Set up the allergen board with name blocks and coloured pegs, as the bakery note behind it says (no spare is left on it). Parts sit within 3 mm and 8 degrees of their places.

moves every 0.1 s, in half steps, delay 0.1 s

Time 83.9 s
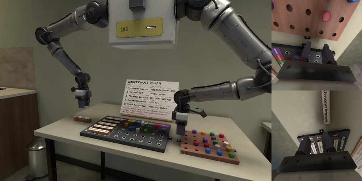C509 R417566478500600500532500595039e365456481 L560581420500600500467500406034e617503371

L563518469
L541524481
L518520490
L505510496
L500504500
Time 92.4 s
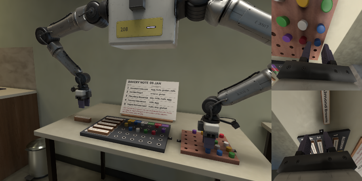C509 R417566478500600500532500595039e365456481 L581585399500600500467500406034e630483364

hold
hold
hold
L500514500
L500528500500500500479
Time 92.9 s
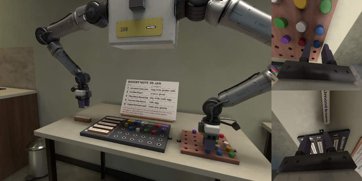C509 R417566478500600500532500595039e365456481 L581586398500600500467500406034e630484364

L500526500
L500518500
hold
hold
L500500500500500500490
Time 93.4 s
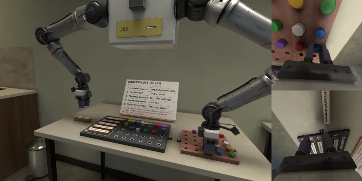C509 R417566478500600500532500595039e365456481 L581591398500600500467500406020e628487364

L500500500500500500490
L500498500500500500490
L500482500
L499462502
L483452508
L460452517
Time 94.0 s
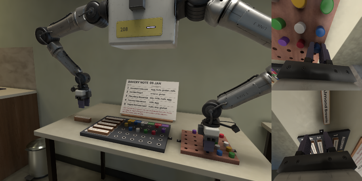C509 R417566478500600500532500595039e365456481 L581587399500600500467500406019e630485364

L428462530e473532494
L407474540e450562496
L398486544e436578504
L399496547e428582513
L399500547e420582517
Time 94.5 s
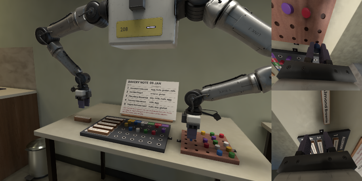C509 R417566478500600500532500595039e365457481 L562578407500600500467500406018e621495364

L398502544e415576521
L398500544e412572526
L397500545e410566533
L397500545e408558536
L398500544e406550539
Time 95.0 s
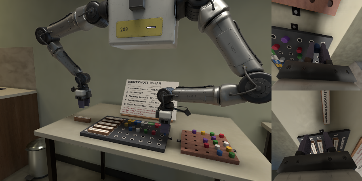C509 R417566478500600500532500595039e365457481 L534578419500600500467500406018e597516371

L400500545e405544541
L400500545e404538543
L398498544e404530545
L401500543e406522546
L414508537
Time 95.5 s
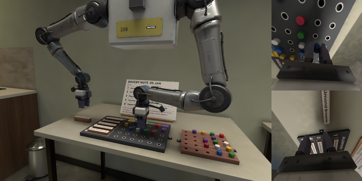C509 R417566478500600500532500595039e365457481 L506578432500600500467500406018e571527383

L433516530
L456526520
L476532508
L491528503
L499520502
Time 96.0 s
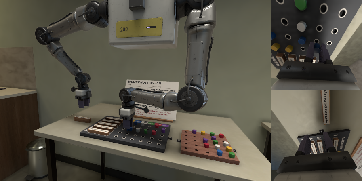C509 R417566478500600500532500595039e365457481 L490583439500600500467500406018e556530391

L502514501
L501512498
L500512500
L500512500
hold
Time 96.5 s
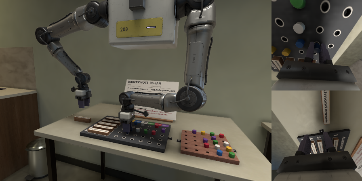C509 R417566478500600500532500595039e365457481 L489588439500600500467500406018e555530392

L500502500
hold
hold
L500506500
L500514500
L500514500
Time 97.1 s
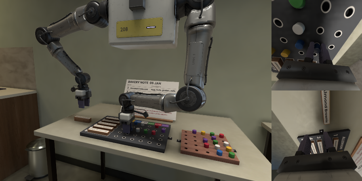C509 R417566478500600500532500595039e365456481 L489589439500600500467500406018e555530393

L500508500500500500511
hold
hold
hold
hold
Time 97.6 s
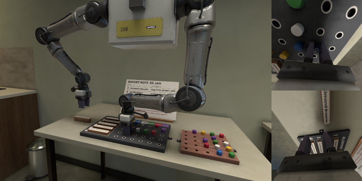C509 R417566478500600500532500595039e365457481 L489591439500600500467500406024e555530393

hold
L500498500
L500482500
L504466498500500500505
L524462492e521498478
L549466484
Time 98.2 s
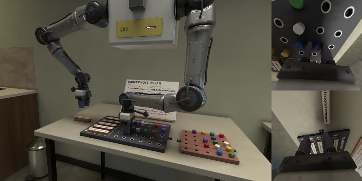C509 R417566478500600500532500595039e365456481 L490587439500600500467500406029e556530392

L575472477
L591480473
L599490468
L600498467e588474459
L600502470e588468459
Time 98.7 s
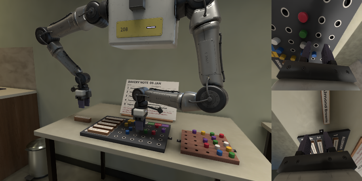C509 R417566478500600500532500595039e365456481 L510581433500600500467500406034e574527383

L599502471e589464465
L599500471e589458469
L599500468e586452470
L599500468e585446471
L599500468e583442475
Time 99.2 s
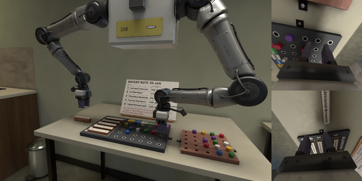C509 R417566478500600500532500595039e365456481 L537581424500600500467500406034e599516373

L599500471e580438480
L599500468e576434482
L599502468e572430484
L599502468e567428488
L599500471e562424492
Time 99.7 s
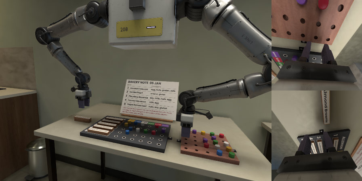C509 R417566478500600500532500595039e365456481 L564581415500600500467500406034e620499368

L598500470e555426495
L593504470
L587510473
L565518480
L542524487
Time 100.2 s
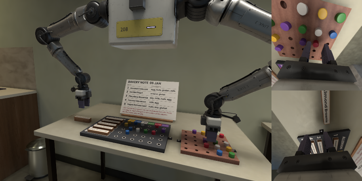C509 R417566478500600500532500595039e365456481 L590582407500600500467500406034e634480367

L519520493
L507510497
L500504500
hold
hold
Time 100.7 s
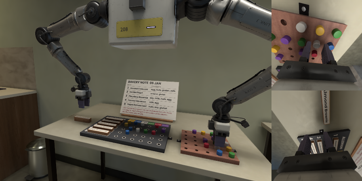C509 R417566478500600500532500595039e365456481 L596586405500600500467500406034e635479368

hold
L500514500
L500526500500500500479
L499526502
L500518500
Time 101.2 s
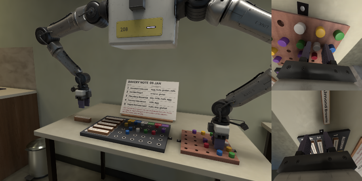C509 R417566478500600500532500595039e365457481 L596590406500600500467500406034e634481368

hold
L500502500
L500502500500500500490
L500502500500500500490
L500498500500500500490
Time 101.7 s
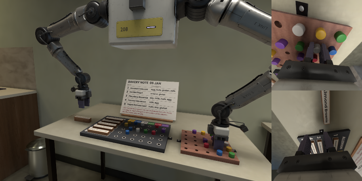C509 R417566478500600500532500595039e365456481 L596591406500600500467500406019e633483368

L500482500
L497464501
L481452507e507480493
L458450513
L428462520
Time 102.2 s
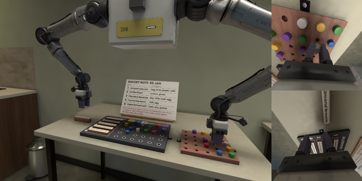C509 R417566478500600500532500595039e365456481 L595584406500600500467500406019e635479367

L405474529
L395486534
L393496533e438582500
L393502533e427586503
L394502532e422582510
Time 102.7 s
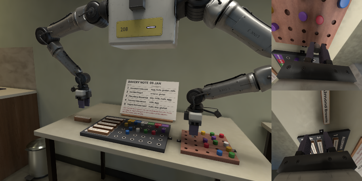C509 R417566478500600500532500595039e365457481 L567578415500600500467500406018e625493367

L395500534e420576517
L394500532e415572521
L394500532e413568525
L394500532e409562527
L395500534e406554532
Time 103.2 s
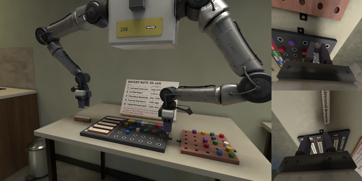C509 R417566478500600500532500595039e365457481 L538578423500600500467500406018e602514372

L393500533e405546534
L394500532e403540535
L397500531e405534536
L411506528e419524533
L428514523e434516529
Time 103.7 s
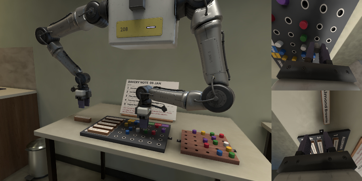C509 R417566478500600500532500595039e365457481 L509578432500600500467500406018e576526382

L455526514
L477532506
L492528502
L497522501
L500516500
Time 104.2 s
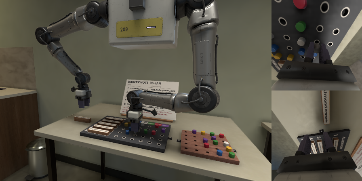C509 R417566478500600500532500595039e365457481 L500585435500600500467500406018e565529387

L500512500
L500510500
L500512500
hold
hold
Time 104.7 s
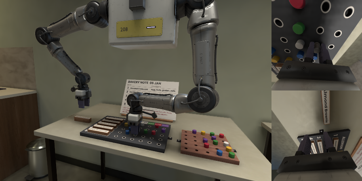C509 R417566478500600500532500595039e365457481 L500589435500600500467500406018e565529387

hold
L500506500
L500514500
L500514500
L500508500500500500511
L500506500
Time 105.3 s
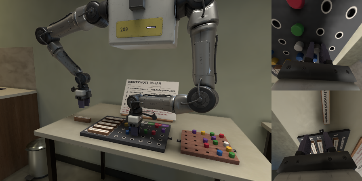C509 R417566478500600500532500595039e365456481 L500591435500600500467500406018e565529388

hold
hold
hold
hold
L500496500
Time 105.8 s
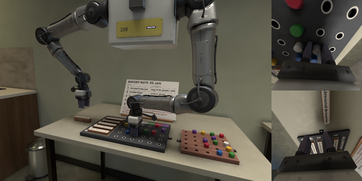C509 R417566478500600500532500595039e365457481 L500591435500600500467500406029e565529388

L500482500
L504468500500500500505
L528462501
L556464502
L585472505e566486483
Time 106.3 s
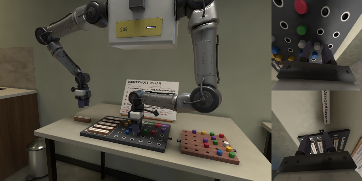C509 R417566478500600500532500595039e365456481 L504584435500600500467500406034e568529387

L603480507e581480481
L611490509e588476485
L614498511e590472489
L613502509e589466488
L613502506e586462489
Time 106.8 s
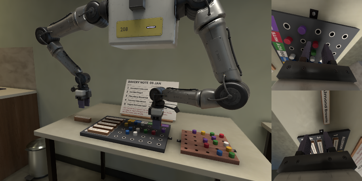C509 R417566478500600500532500595039e365456481 L533581438500600500467500406034e590523383

L612500508e584458492
L611500509e580454494
L611500509e575450494
L612500508e571446493
L614500507e567444496
